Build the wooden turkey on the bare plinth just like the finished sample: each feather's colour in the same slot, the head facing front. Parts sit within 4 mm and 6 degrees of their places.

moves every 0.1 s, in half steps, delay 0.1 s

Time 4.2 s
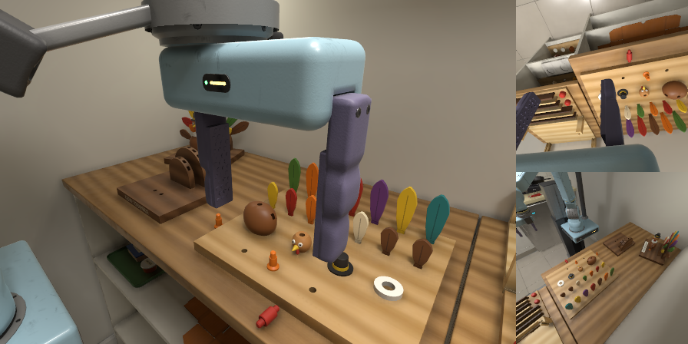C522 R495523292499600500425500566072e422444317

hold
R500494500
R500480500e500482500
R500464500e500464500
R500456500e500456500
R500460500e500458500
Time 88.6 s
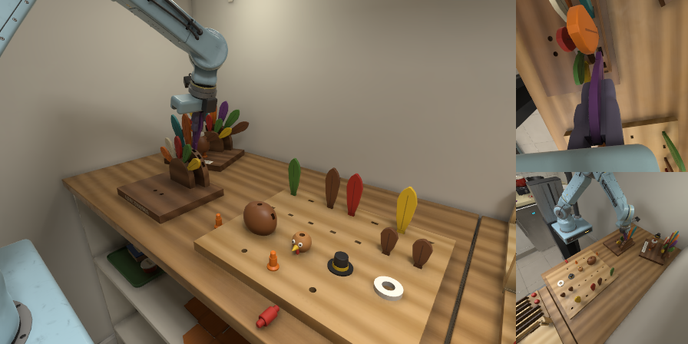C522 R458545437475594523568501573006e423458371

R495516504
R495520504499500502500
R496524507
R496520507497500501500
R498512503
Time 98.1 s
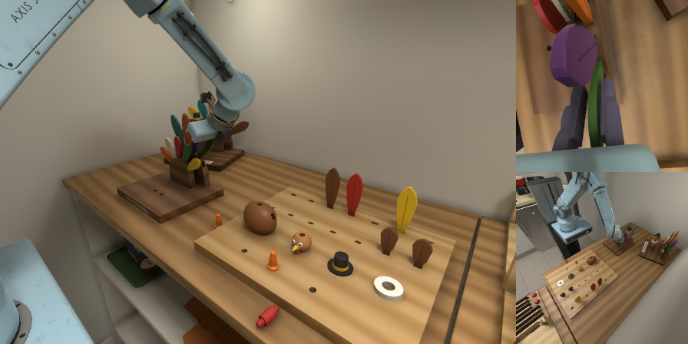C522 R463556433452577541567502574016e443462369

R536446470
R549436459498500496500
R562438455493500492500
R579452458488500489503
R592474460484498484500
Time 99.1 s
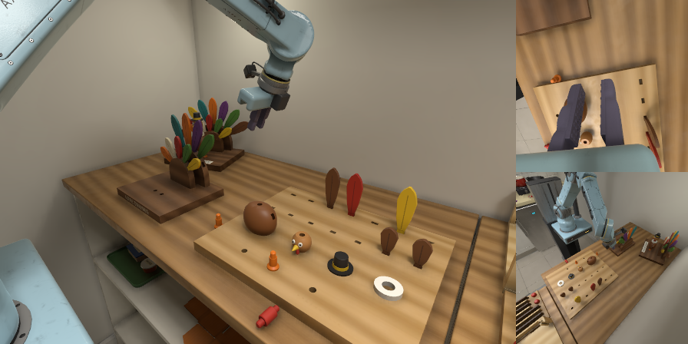C522 R502539414470592526567501575019e453460361

R605516470482500478500
R604520472482500478500
R603524469481500477500
R595534471482500478500
R585550477484500479500
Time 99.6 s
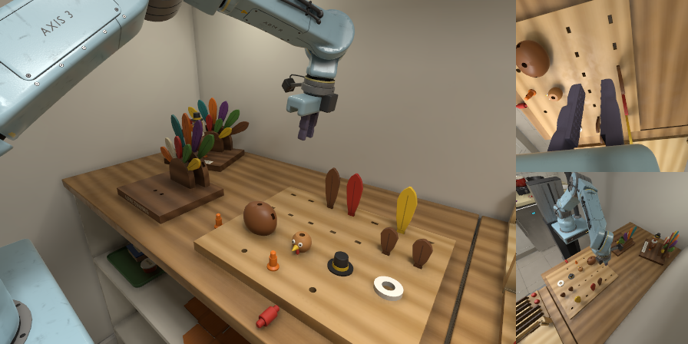C522 R531544405488599509566501575019e466473365

R560556484488500484500
R529550494493500492500
R508536498e502522513
R502520501
R499510502
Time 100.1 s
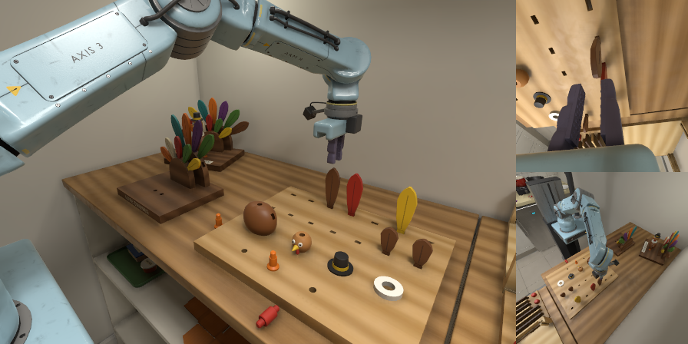C522 R544556401499600499566501575019e472485368

R499504502
hold
hold
hold
R500514500
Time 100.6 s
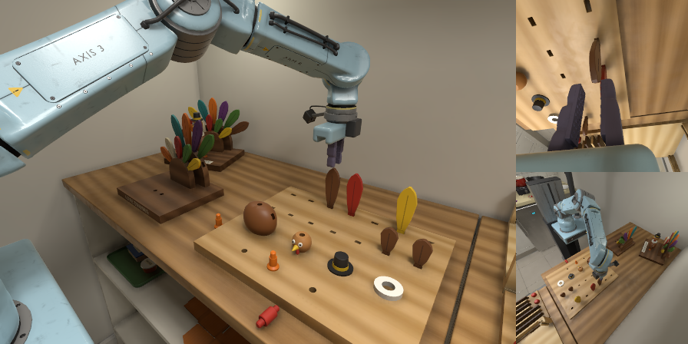C522 R544558401500600499566501575019e472485369

R501530498
R499546497
R498556496
R497556498
R496544495
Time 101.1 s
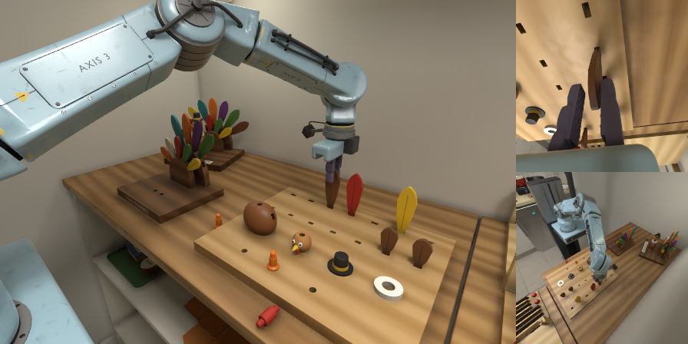C522 R544569401500600499566501575019e473489370

R498528496
R498516499
hold
hold
R500498500500500500481
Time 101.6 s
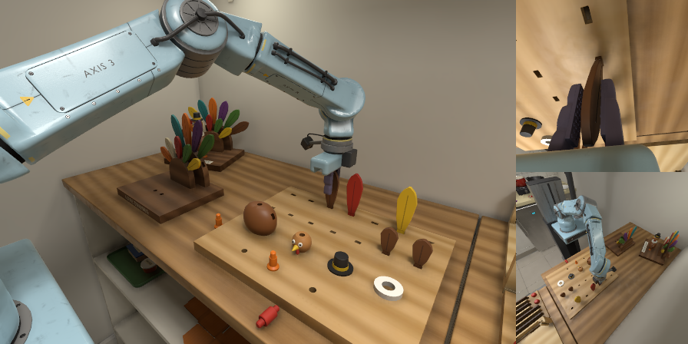C522 R543574400500600499567501575019e474491371

R500500500
hold
hold
hold
hold
